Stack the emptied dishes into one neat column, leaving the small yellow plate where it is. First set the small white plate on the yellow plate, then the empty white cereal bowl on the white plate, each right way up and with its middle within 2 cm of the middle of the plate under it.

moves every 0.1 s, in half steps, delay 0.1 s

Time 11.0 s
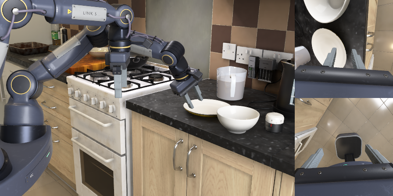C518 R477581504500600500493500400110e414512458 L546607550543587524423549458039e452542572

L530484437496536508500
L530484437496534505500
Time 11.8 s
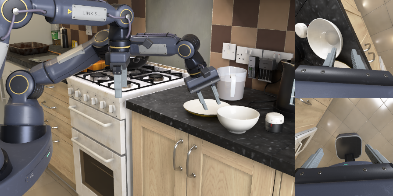C518 R477581504500600500493500400110e414512458 L555602529540591504409541491039e460552559

hold
hold
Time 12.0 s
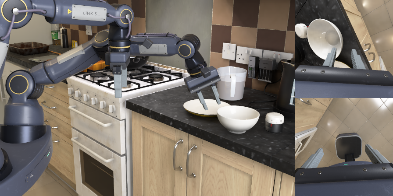C518 R477581504500600500493500400110e414512458 L556602529540591504409541491039e460552559

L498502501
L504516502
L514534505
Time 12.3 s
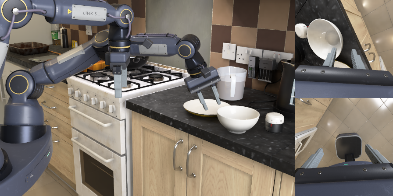C518 R477581504500600500493500400110e414512458 L556602529541591504409541491039e460552559

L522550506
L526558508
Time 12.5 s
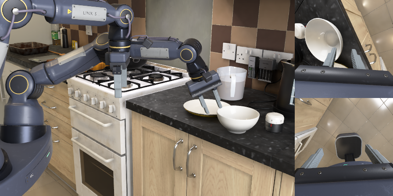C518 R477581504500600500493500400110e414512458 L558607530540591504409541491039e461554559

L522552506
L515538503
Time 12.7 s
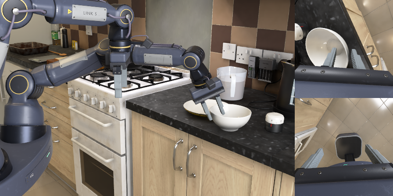C518 R477581504500600500493500400110e414512458 L561613531540591504409541491039e463559557

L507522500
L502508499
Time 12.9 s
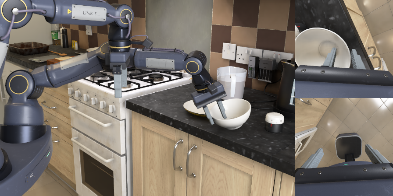C518 R477581504500600500493500400110e414512458 L562617531540591504409540491039e465562556

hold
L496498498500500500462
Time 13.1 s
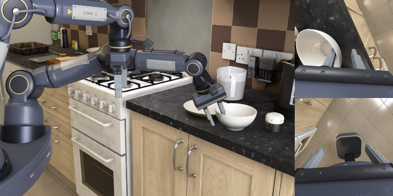C518 R477581504500600500493500400110e414512458 L563617531540591504409541491039e465563555

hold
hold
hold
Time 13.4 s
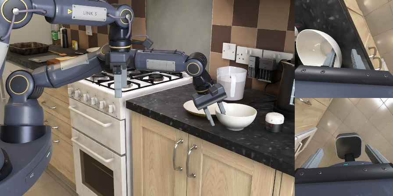C518 R477581504500600500493500400110e414512458 L563617531540591504409541491039e465563555

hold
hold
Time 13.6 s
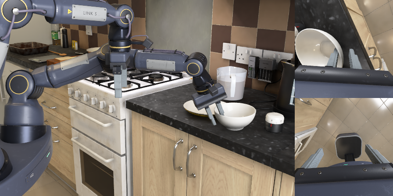C518 R477581504500600500493500400110e414512458 L563617531540591504409541491019e465563555

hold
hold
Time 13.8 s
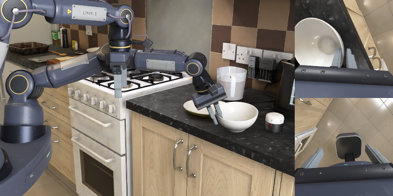C518 R477581504500600500493500400110e414512458 L563617531540591504409541491012e465563555

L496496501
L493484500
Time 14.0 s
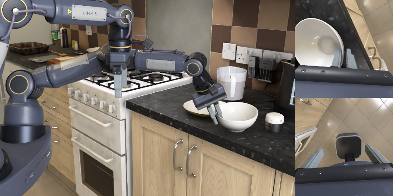C518 R477581504500600500493500400110e414512458 L563617531540591504409540491012e465563555

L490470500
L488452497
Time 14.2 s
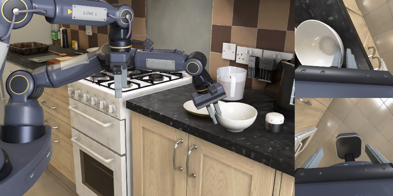C518 R477581504500600500493500400110e414512458 L562616531539592504409540491012e465562556

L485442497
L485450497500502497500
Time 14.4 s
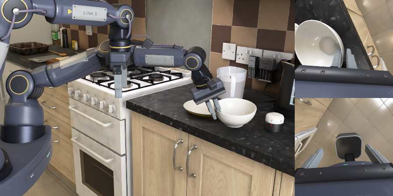C518 R477581504500600500493500400110e414512458 L561611530540592504409540491012e464560556

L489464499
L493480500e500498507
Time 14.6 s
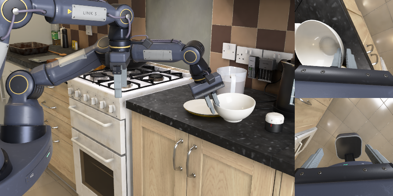C518 R477581504500600500493500400110e414512458 L559607530540592504409540492012e463557556

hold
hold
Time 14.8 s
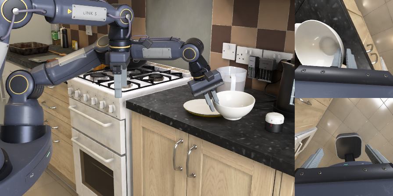C518 R477580504500600500493500400110e414512458 L559605531540592504409540491012e462556557

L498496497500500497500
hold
